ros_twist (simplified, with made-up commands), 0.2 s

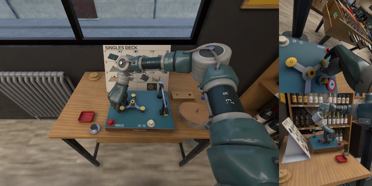R 491 -26 880, 0 0 -100, -74 68 0, 18, tips 15 23 124, 15 70 125, 6 43 74, -10 40 66, -22 39 59. Base. Camera 132 -24 1346, 68 -18 -71, -26 -97 0

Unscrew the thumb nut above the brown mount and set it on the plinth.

twist: {linear: {x: 0.000, y: 0.000, z: 0.000}, angular: {x: 0.00, y: 0.00, z: 0.00}}
gripper: {position: 0.012}
thumb: {thumb_x: 0.000, thumb_y: 0.010, thumb_z: 0.000}
index: {index_x: 0.000, index_y: -0.009, index_z: 0.000}
middle: {middle_x: 0.000, middle_y: 0.000, middle_z: 0.000}
ring: {ring_x: 0.000, ring_y: 0.000, ring_z: 0.000}
little: {little_x: 0.000, little_y: 0.000, little_z: 0.000}
cmd_vel: {linear: {x: 0.000, y: 0.000}, angular: {z: 0.00}}
